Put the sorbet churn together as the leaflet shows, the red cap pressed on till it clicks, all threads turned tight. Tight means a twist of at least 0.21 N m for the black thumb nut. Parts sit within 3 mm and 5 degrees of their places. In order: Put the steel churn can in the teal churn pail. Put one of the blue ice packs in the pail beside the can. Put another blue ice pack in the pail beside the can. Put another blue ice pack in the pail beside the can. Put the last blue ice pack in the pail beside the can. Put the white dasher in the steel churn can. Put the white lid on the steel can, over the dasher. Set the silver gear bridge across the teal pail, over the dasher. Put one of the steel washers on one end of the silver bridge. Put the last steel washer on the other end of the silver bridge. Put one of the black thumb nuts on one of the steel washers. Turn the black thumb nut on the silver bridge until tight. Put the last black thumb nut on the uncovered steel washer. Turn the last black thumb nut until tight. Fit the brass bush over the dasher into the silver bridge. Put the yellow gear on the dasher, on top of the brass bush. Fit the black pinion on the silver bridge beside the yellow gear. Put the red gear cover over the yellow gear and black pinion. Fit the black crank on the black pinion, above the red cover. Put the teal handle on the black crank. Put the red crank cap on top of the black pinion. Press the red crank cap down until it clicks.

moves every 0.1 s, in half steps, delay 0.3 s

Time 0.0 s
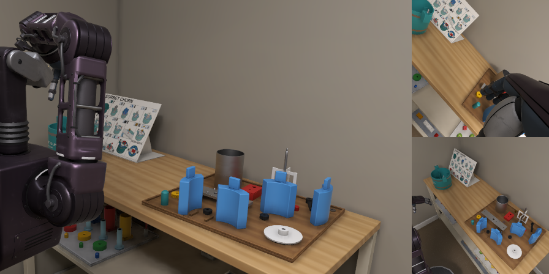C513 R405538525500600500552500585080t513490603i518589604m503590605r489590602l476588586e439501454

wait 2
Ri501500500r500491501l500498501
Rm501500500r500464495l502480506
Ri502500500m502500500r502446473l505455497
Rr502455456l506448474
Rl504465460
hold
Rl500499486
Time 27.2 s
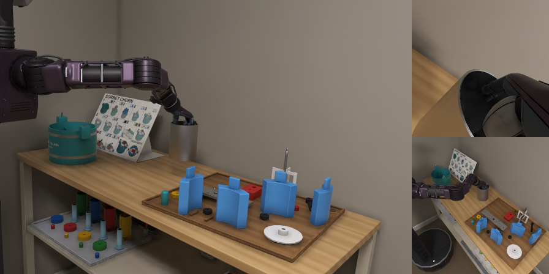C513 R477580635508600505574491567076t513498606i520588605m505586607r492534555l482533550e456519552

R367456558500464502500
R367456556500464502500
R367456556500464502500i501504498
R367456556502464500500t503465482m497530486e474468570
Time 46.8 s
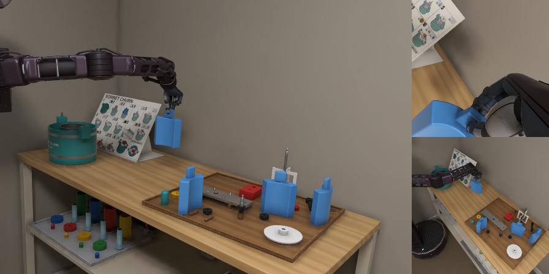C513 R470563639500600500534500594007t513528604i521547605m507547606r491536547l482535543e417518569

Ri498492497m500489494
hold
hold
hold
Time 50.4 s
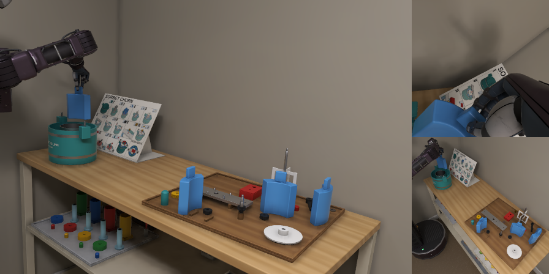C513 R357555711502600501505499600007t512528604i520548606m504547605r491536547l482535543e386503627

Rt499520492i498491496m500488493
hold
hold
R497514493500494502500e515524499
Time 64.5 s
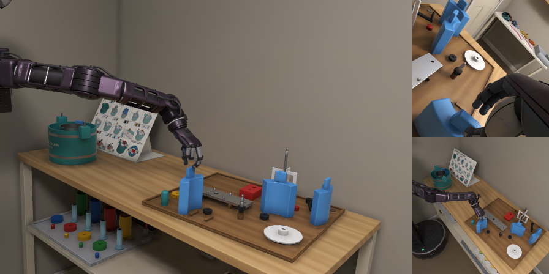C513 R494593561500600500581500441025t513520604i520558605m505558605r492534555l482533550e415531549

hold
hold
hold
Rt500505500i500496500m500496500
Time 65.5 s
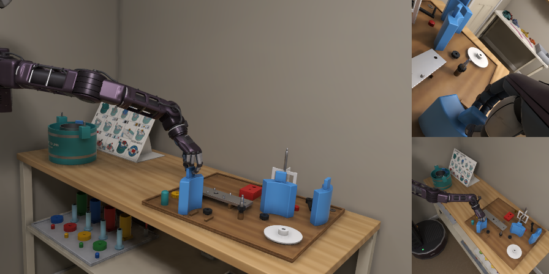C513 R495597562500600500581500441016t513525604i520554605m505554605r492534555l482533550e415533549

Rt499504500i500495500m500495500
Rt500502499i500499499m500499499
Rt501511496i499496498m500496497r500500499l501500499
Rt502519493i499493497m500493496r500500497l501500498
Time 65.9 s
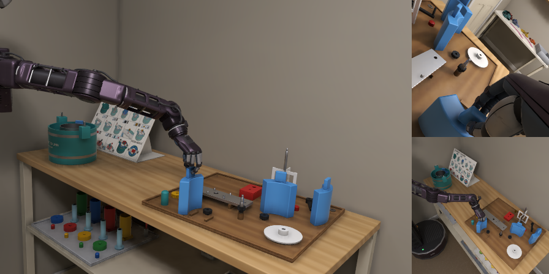C513 R495597562500600500581500441010t513528605i520550605m505550605r492534555l482533550e415533549

Rt502520492i498491497m499491496
R498484502l501500498
R498462500i498490497m499490496r500500498l500500498
R498454500i499489496r500500498
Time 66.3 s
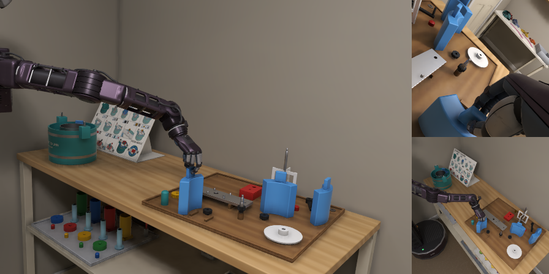C513 R495597562500600500581500441007t513530604i520550605m506550605r492534554l483533549e415533549

R496464501r500500498l500500498
hold
Ri498490496r500500498l500501498
R496496499
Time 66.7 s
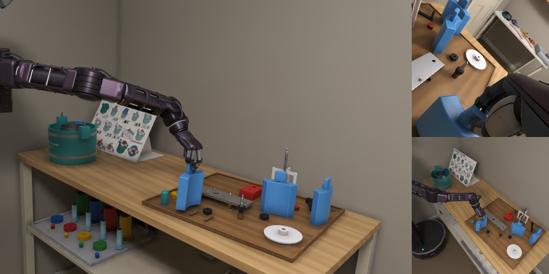C513 R495592562500600500581500441007t513530604i520550605m505550605r492533551l482533546e415530548

R496492501
R492470509500498500500r499501499l500501499
R485446524500492500500
R468438559500482500500
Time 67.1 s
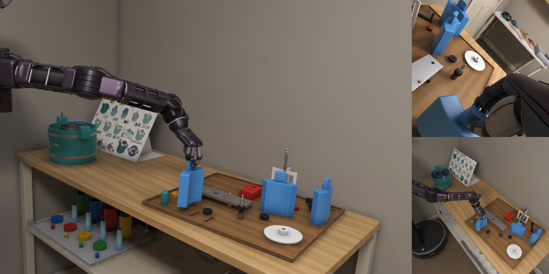C513 R495591562500600500581500441007t513530604i520550605m505549605r492533549l482534544e415530548

R451444596500470500500r500501499l500501499e494472487
R442454623500462500500e496472497
R438460633500460500500e502478511
R436464634500458500500e506482522
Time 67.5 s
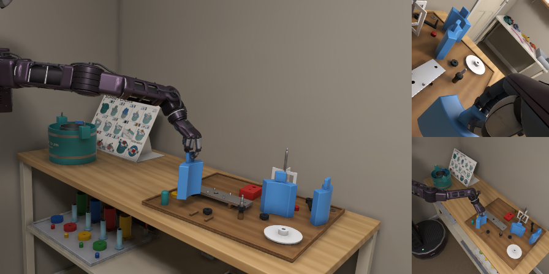C513 R491582569500600500585500447007t513530604i519550605m505549605r491534548l482535544e414526545

R434464634502458500500e508482530
R430464631502458500500r500501499e508480534
R426462630502458500500e507470540
R419462623500456500500e506464544
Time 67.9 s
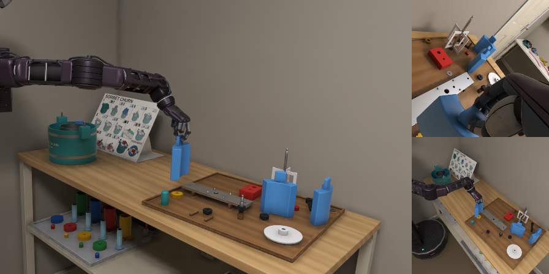C513 R480575594500600499596499472007t513530604i519550605m505549605r492535548l482535543e415522548

R414460620500454500500e504466544
R405460614500454502500e500458545
R402460609502454502500e498458544
R395460602502456500500e497464546
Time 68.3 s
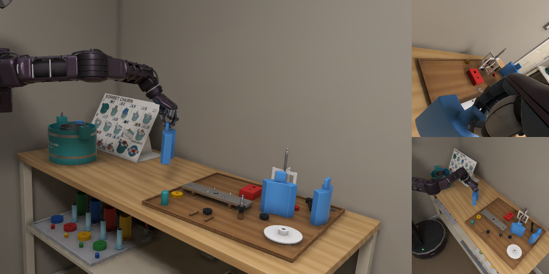C513 R466569619501600500600499501007t513530604i519550605m505549605r492536547l482535543e416516557

R390458595500454500500e498474544
R385460588500454500500e496474544
R380460583500454502500e493472546
R375458576502454500500e489470545
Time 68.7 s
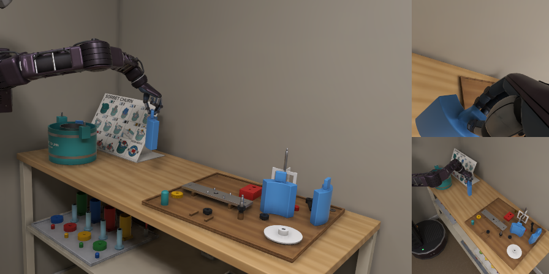C513 R447562640500600500595500531007t513530604i519550605m505549605r492536547l482535543e415509566

R370458571502450500500e487470544
R368458562502450500500e486470542
R363456555502448500500e483468544
R361456545502448498500
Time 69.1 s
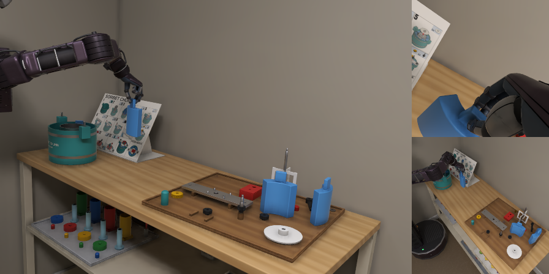C513 R424555656501600500581499559007t513530604i519550605m505549605r492536547l482535543e413503575

R359454536502448498500
R357456525504448499500
R354456519504448499500
R353462512504448499500e472468541
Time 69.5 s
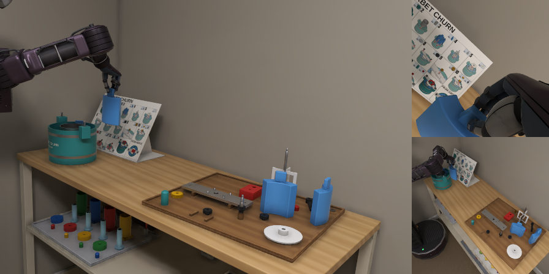C513 R398547666501600501555498583007t513530604i519550605m505549605r492536547l482535543e410497584

R357478511502448498500e472478550
R380522510502456498500e485510558
R409568507502466498500e497540560
R448584504502482500500t501518493m500490495e503548547
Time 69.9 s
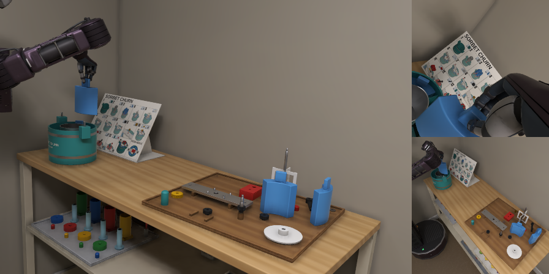C513 R370540669502600504524495597007t513530604i519550605m505549605r492536547l482535543e405491592

R479570502e505540527
R494538499
hold
hold
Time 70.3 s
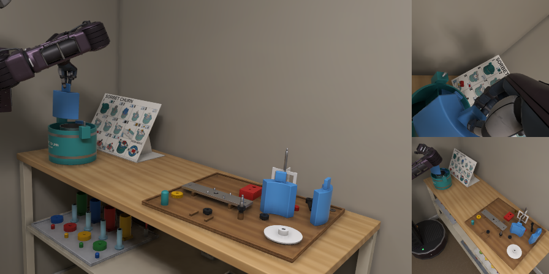C513 R354551671502600505504494600007t513530604i519550605m505549605r492536547l482535543e405499602

hold
hold
R499514504501498496500
R498528508
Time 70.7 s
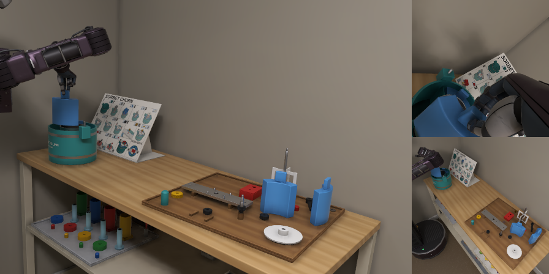C513 R354555670502600506504494600007t513530604i519549605m506549605r492536547l482535543e405500602

R497530506
R497526504500500498500
R498544500
R496570497
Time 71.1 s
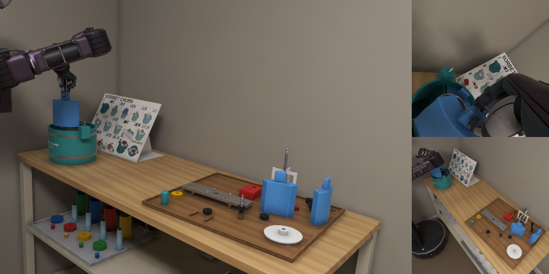C513 R355559671503600506503494600007t513530604i519549605m506549605r492536547l482535543e405503604

R496586497e506560520
R497590495e507564516
R497590495e506568513
R497586495e502570513
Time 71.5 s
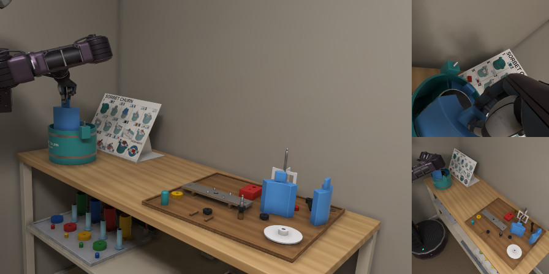C513 R355569671504600506503494600007t513530604i519549605m506549605r492536547l482535543e406512607

R496570497
R496552499
R498534500
R498522500
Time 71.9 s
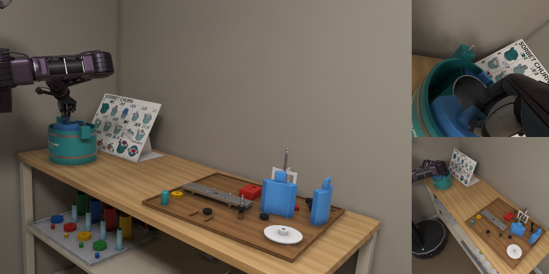C513 R355587671504600506503494600007t513530604i519549605m506549605r492536547l482535543e407525610

R498514500
R496510499
R496504499
hold
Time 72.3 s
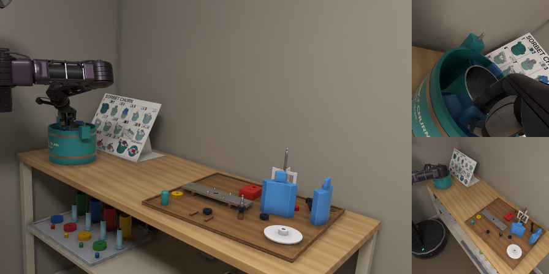C513 R355594671504600506503494600007t513530604i519549605m506549605r492536547l482535543e407530610

hold
R498502500t501514495i499493497m499492496
Rt500505499i500498499m500497499
Rt500499500i500501500m500501500
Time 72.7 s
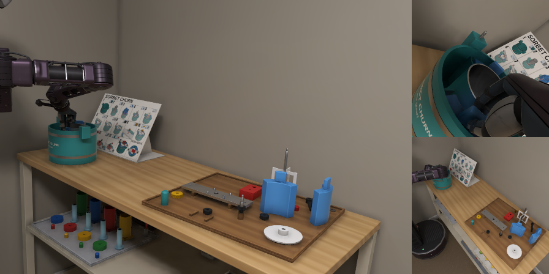C513 R355595671504600506503494600007t513530604i519549605m506549605r492536547l482535543e407530610

Rt500497500i500503500m500503500
Rt500497500i500504500m500504500
R498502502i500503500
Rt500498500i500501500
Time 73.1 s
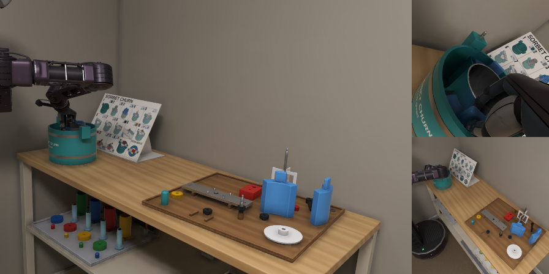C513 R355595670504600506503493600009t513528605i520551605m506550605r492536547l482535543e407531610

Rt500497500m500503501
R498496502m500504501
R498474502
R498448502t500497500e500454498
R498432500t500499500e498438498
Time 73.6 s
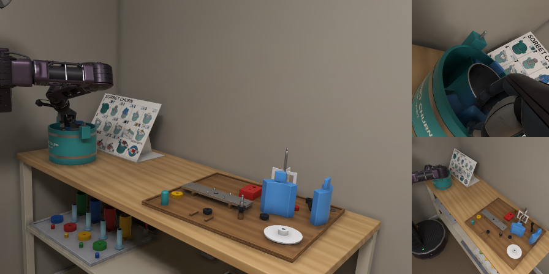C513 R355595671504600506503494600012t513527604i520553605m505551605r492536547l482535543e407530610

R496434499m500499500r500498502l500500502
R496458499r500498505l500498504
R498482500r500499504l500499503
Ri500501500r500500503l501498504
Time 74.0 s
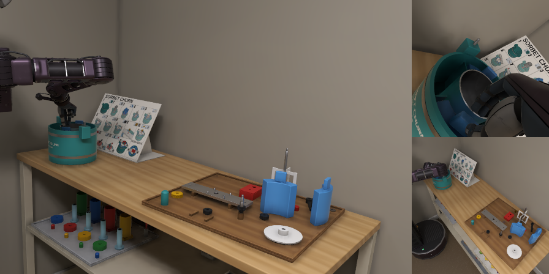C513 R355585671504600506503494600017t513524604i520553605m506555605r492536547l482535543e407521609

Rr500500502l500500502
hold
Rr500500502l500500501
Rl500500501
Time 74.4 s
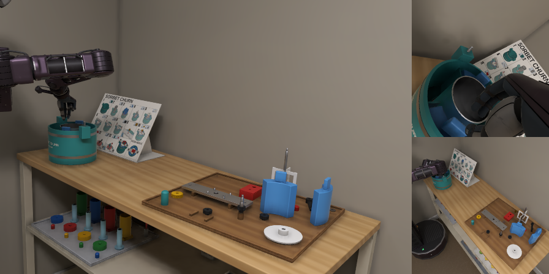C513 R355582671504600506503494600017t513524604i520554605m506554605r492534552l482533548e407519609

Rr500500502
R498500500r500500502l500500501
Rl501499501
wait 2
B500498501
B500493502
B500486505
B500479507
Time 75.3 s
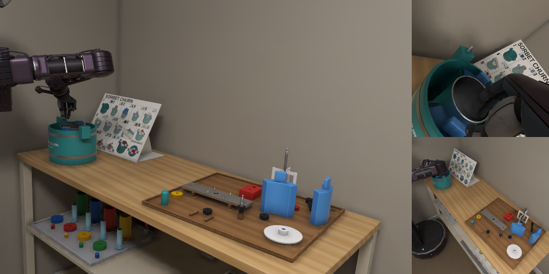C513 R355582670504600506503494600017t513524604i520554605m506554605r492534555l482533550e407519609

B500472510
B500465513
B500458515
B500452517
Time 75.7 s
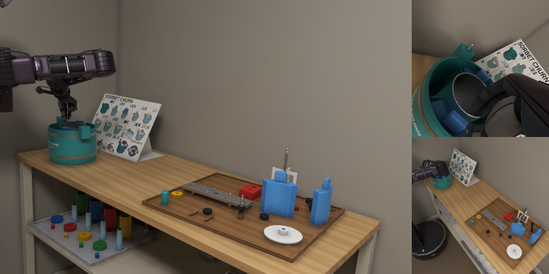C513 R357582667504600506501494600017t513524604i520554605m506554605r492534555l482533550e412519605

B500448518
R500500498 B500444520
B500440521
B500436523
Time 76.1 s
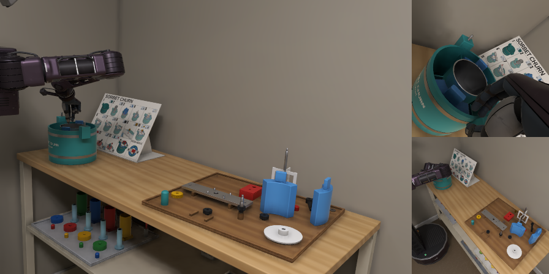C513 R366582655504600506497494600017t513524604i520554605m506554605r492534555l482533550e424519595

B501434523
B501434524
B500434524
B500433524
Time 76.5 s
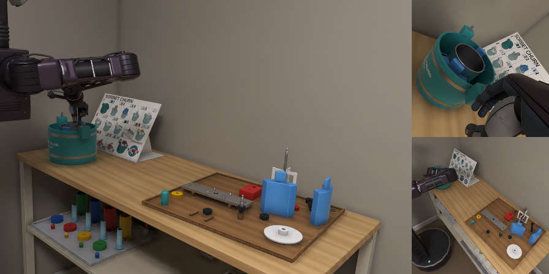C513 R379582639503600507490494599017t513524604i520554605m506554605r492534555l482533550e441519583

B500434523
B501438522
B501440521
B500444520
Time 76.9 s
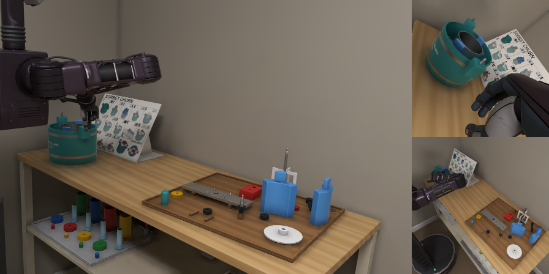C513 R394582623503600507483494598017t513524604i520554605m506554605r492534555l482533550e460519572

B500447519
B500453516
B500459514
B500465512
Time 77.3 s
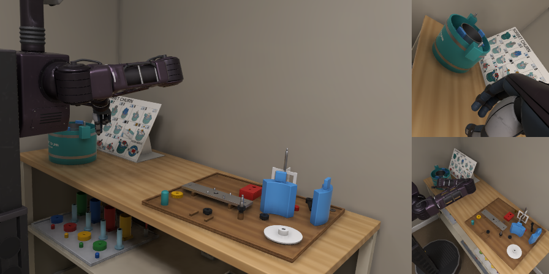C513 R408582611502600507477494597017t513524604i520554605m506554605r492534555l482533550e476519564

B500472510
B500479508
B500487505
B500493503
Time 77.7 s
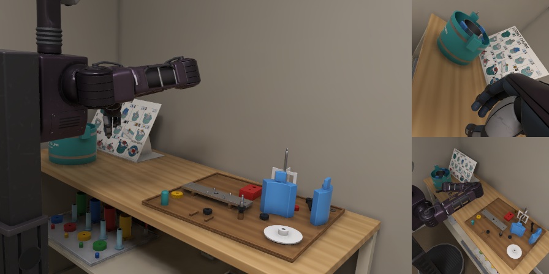C513 R419582602502600507474494596017t513524604i520554605m506554605r492534555l482533550e487519559

hold
hold
hold
hold
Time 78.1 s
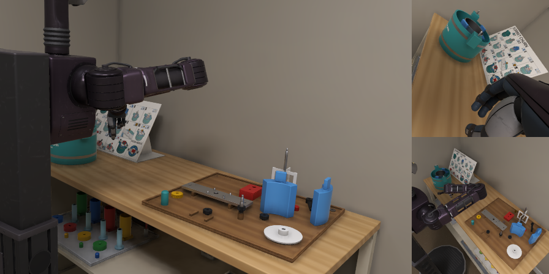C513 R422582600502600507472494596017t513524604i520554605m506554605r492534555l482533550e490519558

R527500505500504500500t500496501i500504501m500504500
R558502515498508502500
R599504523496512501500i500503500
R627504528496516501500
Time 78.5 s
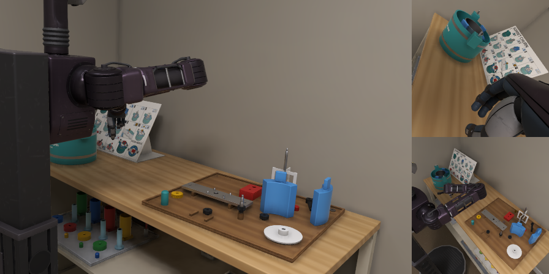C513 R422582600502600507472494596017t513524604i520554605m506554605r492534555l482533550e491519557

R643504528495518503500e556486423
R650504525495518503500
R649504520496518501500
R650504515496518499500
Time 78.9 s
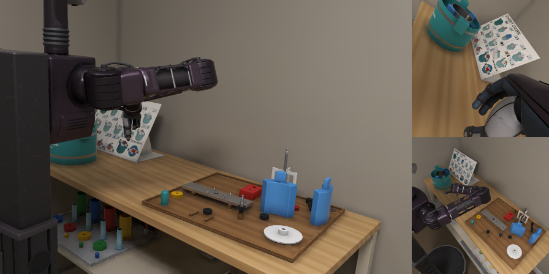C513 R442583605501600504481496598024t513521605i520558605m506558605r492534555l482533550e502518544

R649504506498518500500e529492436
R649504496498518500500e523494441
R650504484498518500500e522498441
R650504474498518500500e520502441
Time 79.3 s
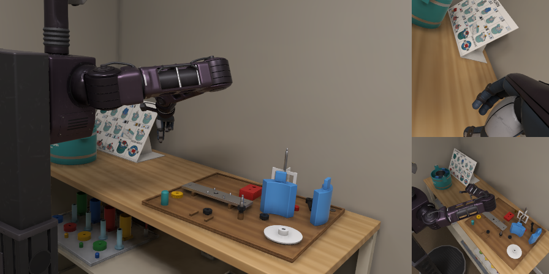C513 R472584608500600501493499600024t513521605i520558605m506558605r492534555l482533550e509516530

R646504463500518500500
R643504454500518498500
R639504443500516498500
R637504435500516498500
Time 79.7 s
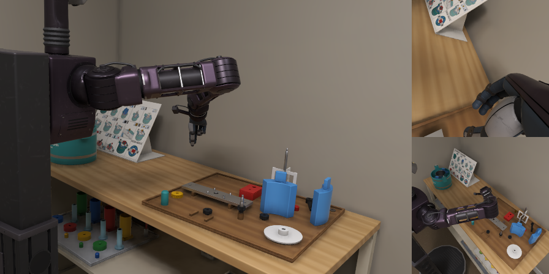C513 R501585605499600500505500600024t513521605i520558605m506558605r492534555l482533550e513517519

R630504425500516498500e509522441
R626504418500516498500e506518446
R623502412498514498500e504518450
R622502407498514500500e502522458
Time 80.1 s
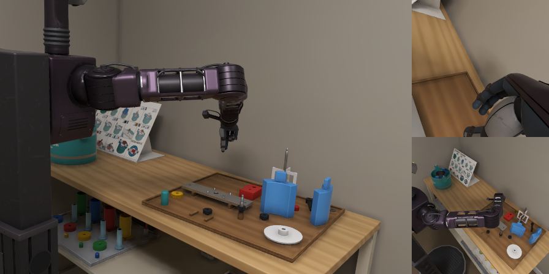C513 R529586594499600501516499599024t513521605i520558605m506558605r492534555l482533550e516521507

R617502409500514500500
R606504414500514498500
R582512432500510498500
R553518455498508498500
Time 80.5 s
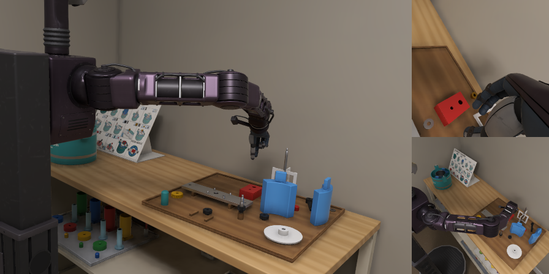C513 R554587577499600500526500597024t513521605i520558605m506558605r492534555l482533550e516525498

R525514478
hold
R498500500
hold
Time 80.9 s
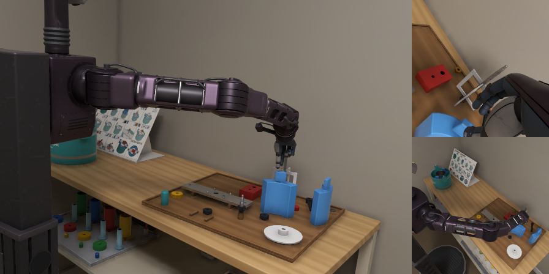C513 R569589565500600500532500595024t513521605i520558605m506558605r492534555l482533550e516529498

hold
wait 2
R496496501
hold
hold
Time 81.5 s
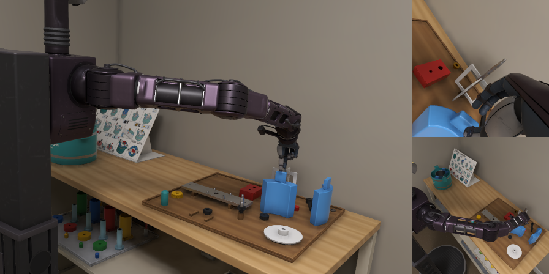C513 R569590564500600500533500595024t513521605i520558605m506558605r492534555l482533550e516530498

hold
R497514504
R499528504
R499536504
R498532502500502500500
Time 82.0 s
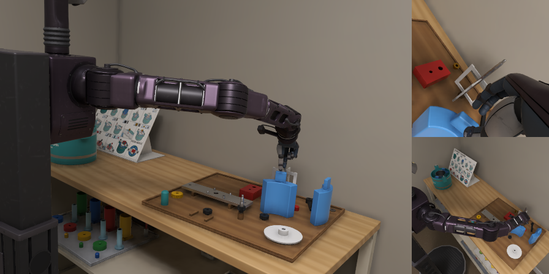C513 R569590565500600500533500595024t513521605i520558605m506558605r492534555l482533550e516530498

R496520499
hold
R498500500
hold
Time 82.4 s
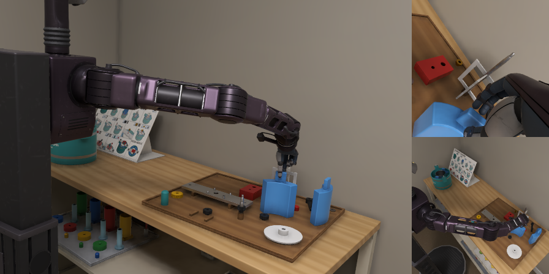C513 R569597565500600500533500594024t513521605i520558605m506558605r492534555l482533550e516533500

hold
hold
R496498499t500508500i500495500m500494500
hold
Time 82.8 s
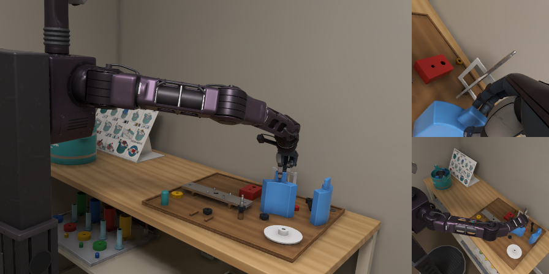C513 R570597565500600500533500594024t513521605i520558605m506558605r492534555l482533550e516533501

hold
Rt500507499i500495500m500494500
Rt500502499i500495500m500494500
Ri500495500
Ri500495500m500500499
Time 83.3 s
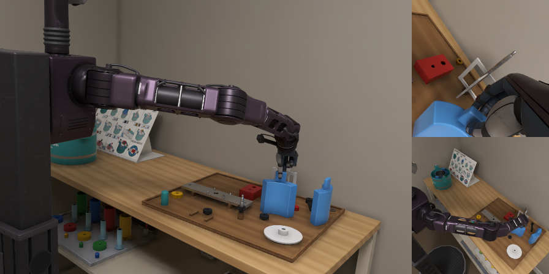C513 R570597565500600500533500594012t513527605i520553605m506552605r492534555l482533550e516533501

Rt500508498i500498499m499497498
Rt501516495i499496498m499493497r500500498l500501498
Rt502523491i498492496m499489495l500500498
R496484499t502523491i498491496r500500497
R496460499t502521491l500500498
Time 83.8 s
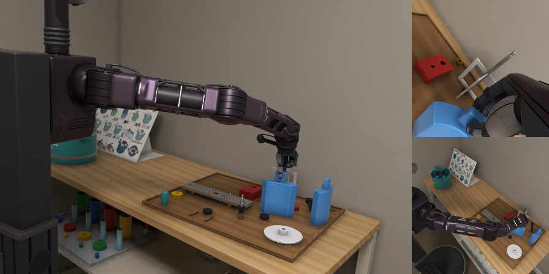C513 R570597565500600500533500594008t513528605i520549605m505549605r492534555l482533549e516533501

R496426501i498490496r500500498e503462484
R496392499r500500498l501501498e501450484
R496368499m499489495r500500498l501501498e499448484
R496356499e498450489
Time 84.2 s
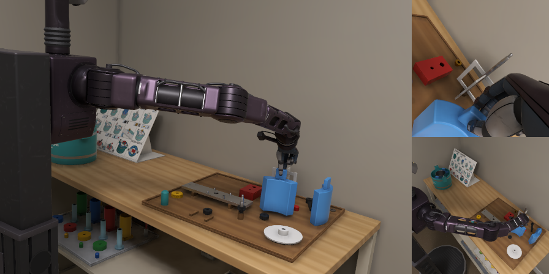C513 R570591565500600500533500594007t513530604i519549605m505549606r492534552l482533547e516530499

R496368499r500500498l500500498e496454497
R496392499e495458503
R496430499
Rr500501498l500501499
